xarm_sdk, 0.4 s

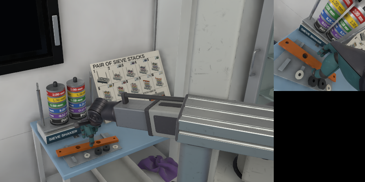R 271 649 52, 0 0 -100, 71 71 0, 54, tips 15 13 122, 24 82 123, 6 82 123, -9 32 79, -18 32 70. Base. Camera -677 154 814, 86 26 -45, 30 -96 2
arm.set_servo_cartesian([271.5, 649.5, 52.2, -179.9, 0.2, 134.8])
arm.set_gripper_position(494)
arm.move_thumb(15.2, 13.0, 121.8)
arm.move_index(23.6, 82.0, 123.0)
arm.move_middle(6.3, 82.3, 123.0)
arm.move_ring(-8.9, 31.6, 78.8)
arm.move_little(-17.8, 31.9, 70.1)
base.move(0.0, 0.0, 0.0)

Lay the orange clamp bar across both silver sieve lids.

arm.set_servo_cartesian([271.6, 650.4, 44.0, -179.9, 0.3, 135.3])
arm.set_gripper_position(495)
arm.move_thumb(15.3, 13.0, 122.4)
arm.move_index(23.6, 81.7, 123.0)
arm.move_middle(6.2, 81.6, 123.0)
arm.move_ring(-9.0, 31.5, 78.1)
arm.move_little(-17.5, 32.1, 70.8)
base.move(0.0, 0.1, 0.0)
